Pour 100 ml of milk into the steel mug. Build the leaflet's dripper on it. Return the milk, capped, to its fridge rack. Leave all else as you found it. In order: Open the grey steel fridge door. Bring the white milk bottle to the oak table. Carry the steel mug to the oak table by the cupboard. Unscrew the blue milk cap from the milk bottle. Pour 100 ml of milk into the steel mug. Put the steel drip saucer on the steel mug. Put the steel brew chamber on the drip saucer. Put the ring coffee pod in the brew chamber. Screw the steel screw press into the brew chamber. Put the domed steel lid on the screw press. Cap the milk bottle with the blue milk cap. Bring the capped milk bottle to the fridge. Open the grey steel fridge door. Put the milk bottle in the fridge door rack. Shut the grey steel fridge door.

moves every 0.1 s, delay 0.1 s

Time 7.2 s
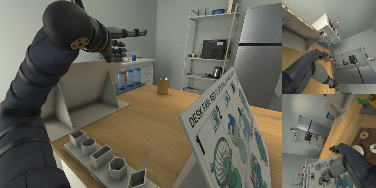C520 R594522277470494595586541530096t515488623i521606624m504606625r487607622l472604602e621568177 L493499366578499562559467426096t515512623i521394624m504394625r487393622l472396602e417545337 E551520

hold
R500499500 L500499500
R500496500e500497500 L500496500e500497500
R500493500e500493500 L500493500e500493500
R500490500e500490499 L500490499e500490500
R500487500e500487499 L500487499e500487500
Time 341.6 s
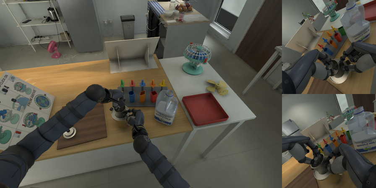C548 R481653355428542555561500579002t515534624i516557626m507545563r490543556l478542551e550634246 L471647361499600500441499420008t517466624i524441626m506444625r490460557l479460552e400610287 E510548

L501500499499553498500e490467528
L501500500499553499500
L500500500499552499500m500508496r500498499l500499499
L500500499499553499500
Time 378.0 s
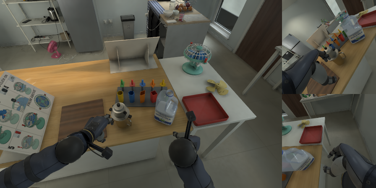C548 R542640319476573564594534496018t515524624i515570626m506544574r490540566l479539559e564636228 L465643323507597524472525407061t515491625i524415625m506415625r490459566l479461560e387612244 E510548

L519510490503506498500e533525460
L516510490504505498500e537522456
L512509491504503499500e540517453
L507510491504501500500e542512453
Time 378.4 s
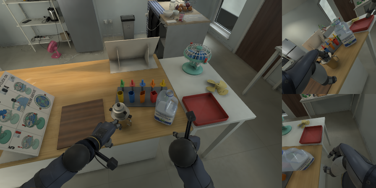C548 R542640319476573564594534496018t515524624i515570626m506544574r490540566l479539559e564636228 L472647319512595528465530411061t515491625i524415625m506415625r490459566l479461560e403621226 E510548

L503511491504500501500e542507456
L499511491504499503500e539502460
L496510492503498504500e536498465
L495510493502498504500e531496472
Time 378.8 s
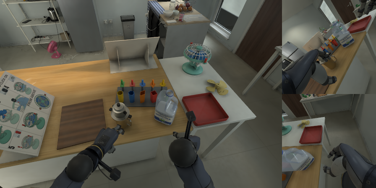C548 R542640319476573564594534496018t515524624i515570626m506544574r490540566l479539559e564636228 L473652315509594533465534413061t515491625i524415625m506415625r490459566l479461560e419622209 E510548

L496508494501498503500e524496479
L497505495501499502500e515497486
L498502498
hold
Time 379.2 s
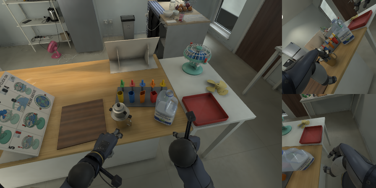C548 R542640319476573564594534496018t515524624i515570626m506544574r490540566l479539559e564636228 L471655313505594535465534413061t515491625i524415625m506415625r490459566l479461560e426621203 E510548

hold
hold
hold
E507508
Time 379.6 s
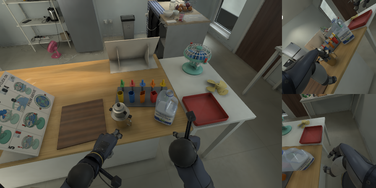C548 R542640319476573564594534496018t515524624i515570626m506544574r490540566l479539559e564636228 L471654313505594535465534413061t515491625i524415625m506415625r490459566l479461560e426621203 E510548

E524528
E543550
E549558
E538544
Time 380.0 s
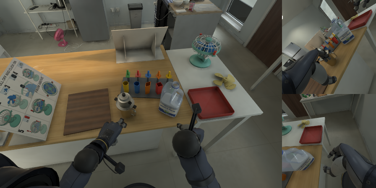C555 R551638315483573566593534486018t515524624i515570626m506544574r490540566l479539559e563634223 L480652317508594534456534417061t515491625i524415625m506415625r490459566l479461560e423619213 E516555

hold
hold
hold
hold
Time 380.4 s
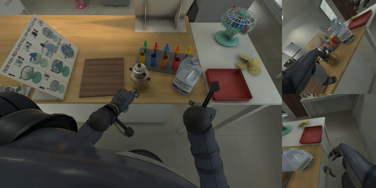C562 R559636311490573568591534477018t515524624i515570626m506544574r490540566l479539559e562632219 L488650321512594533448534422061t515491625i524415625m506415625r490459566l479461560e422617222 E522562

hold
hold
hold
B500500496
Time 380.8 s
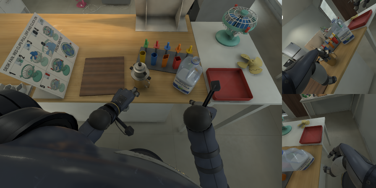C562 R559636311490573568591534477018t515524624i515570626m506544574r490540566l479539559e562632219 L489650321512594533448534422061t515491625i524415625m506415625r490459566l479461560e422617222 E522562

B500500488
B500500477
B500500467
R501500499 L501500500 B500500458
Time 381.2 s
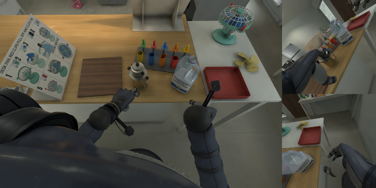C562 R559636311490573568591534477018t515524624i515570626m506544574r490540566l479539559e562632218 L489650321512594533448534422061t515491625i524415625m506415625r490459566l479461560e422617223 E522562

B500500450
B500500442
R501500500 B500500435
B500500430
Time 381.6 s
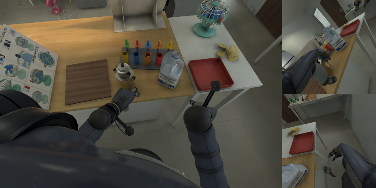C562 R559636311490573568591534477018t515524624i515570626m506544574r490540566l479539559e562632217 L489650321512594533448534422061t515491625i524415625m506415625r490459566l479461560e422617224 E522562

L501500500 B500500426
B500500422
B500500419
R500500499 B500500418
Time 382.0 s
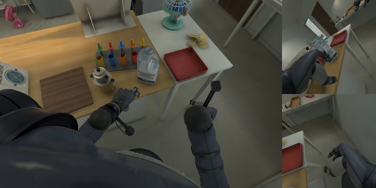C562 R559636311490573568591534477018t515524624i515570626m506544574r490540566l479539559e562632216 L489651321512594533448534422061t515491625i524415625m506415625r490459566l479461560e422617225 E522562

B500500418
B500500419
B500500422
B500500426
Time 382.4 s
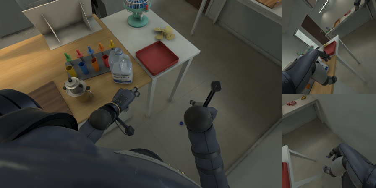C562 R559636311490573568591535477018t515524624i515570626m506544574r490540566l479539559e562632216 L489651321512594533448534422061t515491625i524415625m506415625r490459566l479461560e422617225 E522562

B500500430
B500500436
B500500443
B500500451
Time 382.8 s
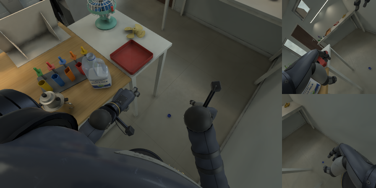C562 R559636311490573568591535477018t515524624i515570626m506544574r490540566l479539559e562632217 L489651321512594533448534422061t515491625i524415625m506415625r490459566l479461560e422617224 E522562

R499500501 B500500459
L499500500 B500500468
B500500478
B500500488
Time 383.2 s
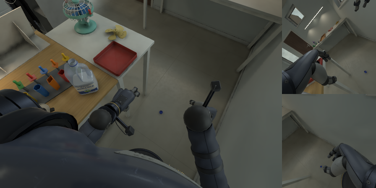C562 R559636311490573568591535477018t515524624i515570626m506544574r490540566l479539559e562632218 L489651321512594533448534422061t515491625i524415625m506415625r490459566l479461560e422617223 E522562

L499500499 B503500495
R499500500 B511500496
L500500501 B522500491
B535500485
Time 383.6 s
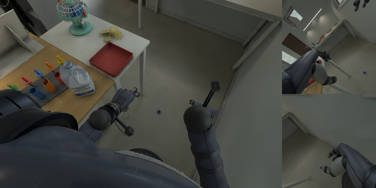C562 R559635312490573568591534477018t515524624i515570626m506544574r490540566l479539559e563632221 L489650321512593533448535422061t515491625i524415625m506415625r490459566l479461560e423617226 E522562

B546499479
B554499475
B560499473
R501500500 L501500500 B564498471
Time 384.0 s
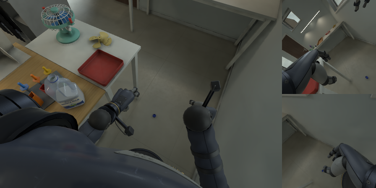C562 R559636311490573568591534477018t515524624i515570626m506544574r490540566l479539559e563632221 L489651321512594533448534422061t515491625i524415625m506415625r490459566l479461560e423617226 E522562

B565498470
R501500500 B563498472
B559499475
B552499478
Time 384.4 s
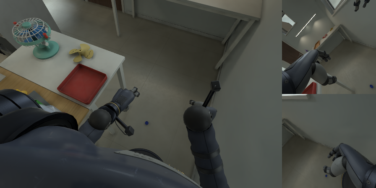C562 R559636311490573568591534477018t515524624i515570626m506544574r490540566l479539559e563632220 L489651320512594533448534422061t515491625i524415625m506415625r490459566l479461560e423617225 E522562

B542499481
B531499485
B519500492
R498498497
